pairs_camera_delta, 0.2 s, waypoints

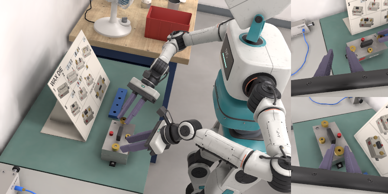R -88 89 1550, -57 82 -8, -76 -48 43, 29. L -63 165 1335, -78 25 57, 37 -55 75, 40. Base. Camera 1150, 13 -77 -63

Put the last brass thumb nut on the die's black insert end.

R: position x=-1 y=+4 z=+3 grip=-29 | base forward=+0 left=+0 turn_left=+0.0
